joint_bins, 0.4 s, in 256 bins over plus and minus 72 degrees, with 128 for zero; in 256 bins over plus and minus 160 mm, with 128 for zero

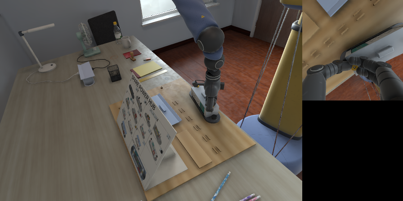R joints 81 35 -118 105 -61 -13 -53, 626 -177 80, -5 -1 -100, -85 -53 5, 0, tips 0 -12 158, 15 -1 156, -15 21 161. Torso joints 901. Camera 1191 189 707, -40 -64 -65, -77 62 -13

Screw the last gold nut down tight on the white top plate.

121 134 138 129 125 124 201 0 128 128 128 128 128 128 128 128 128 128
